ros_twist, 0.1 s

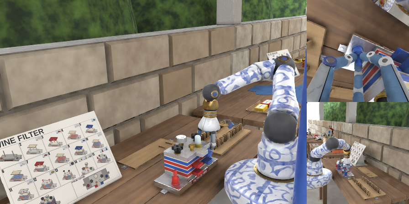R 360 -28 70, 2 8 -100, 7 99 8, 7, tips 0 -10 145, 11 7 145, -9 6 145. Base. Camera -229 998 630, 63 -73 -28, -77 -64 -5

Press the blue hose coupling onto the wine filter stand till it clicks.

twist: {linear: {x: 0.001, y: 0.004, z: -0.016}, angular: {x: 0.00, y: 0.00, z: 0.00}}
gripper: {position: 0.000}
thumb: {thumb_x: 0.000, thumb_y: 0.000, thumb_z: 0.000}
index: {index_x: 0.000, index_y: 0.000, index_z: 0.000}
middle: {middle_x: 0.000, middle_y: 0.000, middle_z: 0.000}
cmd_vel: {linear: {x: 0.000, y: 0.000}, angular: {z: 0.00}}
